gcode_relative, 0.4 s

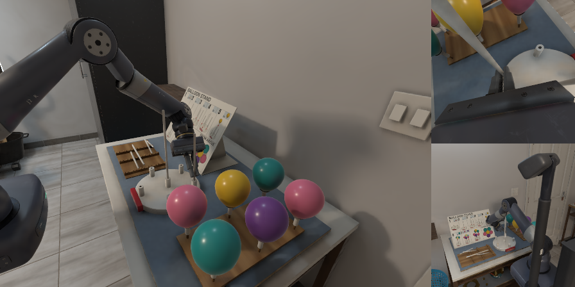R 588 -35 938, -9 -69 -71, -99 13 0, 6. Base. Camera 321 -549 1340, 50 74 -45, 84 -54 5

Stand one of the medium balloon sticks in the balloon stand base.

G91 G1 X-0.3 Y0.6 Z-9.3 A0.0 B0.0 C0.0 S0.0
